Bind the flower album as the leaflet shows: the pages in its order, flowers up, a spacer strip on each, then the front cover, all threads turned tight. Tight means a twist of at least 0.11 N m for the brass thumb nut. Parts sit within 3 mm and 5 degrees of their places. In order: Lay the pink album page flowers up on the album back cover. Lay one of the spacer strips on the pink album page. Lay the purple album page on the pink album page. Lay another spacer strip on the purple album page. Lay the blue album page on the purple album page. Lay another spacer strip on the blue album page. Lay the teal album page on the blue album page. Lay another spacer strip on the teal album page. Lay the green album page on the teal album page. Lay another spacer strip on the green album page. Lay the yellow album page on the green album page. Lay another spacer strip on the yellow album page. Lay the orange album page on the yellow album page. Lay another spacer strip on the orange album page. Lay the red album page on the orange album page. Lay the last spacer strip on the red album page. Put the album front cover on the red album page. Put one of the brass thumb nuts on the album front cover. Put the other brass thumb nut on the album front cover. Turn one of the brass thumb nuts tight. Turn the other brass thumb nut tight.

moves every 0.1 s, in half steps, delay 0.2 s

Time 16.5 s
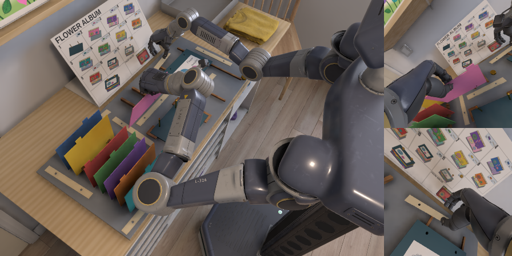C556 R482714488500600500410500543030t515524624i524569625m506569625r490540566l478539560e572675438 L482678404470594519579535450000t515459623i523449625m507449624r490458556l478458551e494662309

L555520487519500531500e517528497
L554522488520500532500e517528501
L550526490520500532500
L550528493520500532500
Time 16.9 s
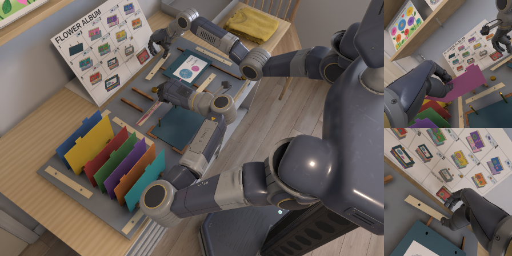C556 R482714488500600500410500543030t515524624i524569625m506569625r490540566l478539560e572675438 L494682402449580532568560458000t515459623i523449625m507449624r490458556l478458551e498670307

L548530494520500532500
L545532493520500532500
L543534494520500532500e535544511
L542536495520500532500e550558497
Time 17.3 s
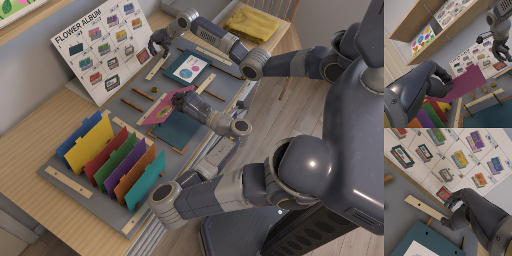C556 R482714488500600500410500543030t515524624i524569625m506569625r490540566l478539560e572675438 L504687401432559543550581469000t515459623i523449625m507449624r490458556l478458551e502676309

L540536496519500531500e557558493
L537534498518500529500e554550497
L532532499517500527500e549540500
L525524499513500520500e539530502
